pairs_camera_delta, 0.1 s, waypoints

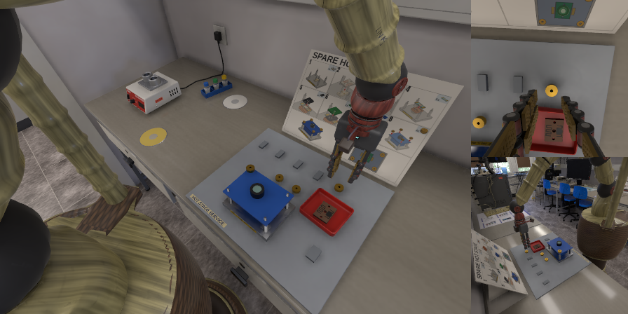R 296 42 633, 9 68 73, 77 41 -48, 38. Base. Camera 615, -10 -68 -73

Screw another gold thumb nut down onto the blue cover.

position x=+8 y=+19 z=+22 rotation rx=-1.4 ry=-8.8 rz=-10.8 | base forward=+0 left=+0 turn_left=+0.0
